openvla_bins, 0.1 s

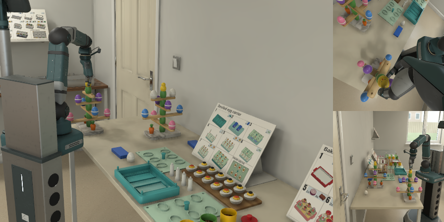R -462 -176 2199, -22 61 76, 24 79 -57, 24, tips 16 19 125, 15 72 125, 7 45 63. Base. Camera 745, 3 -96 -27

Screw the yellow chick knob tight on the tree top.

129 128 128 129 86 116 84 128 128 128 128 130 128 128 128 130 128 128 128
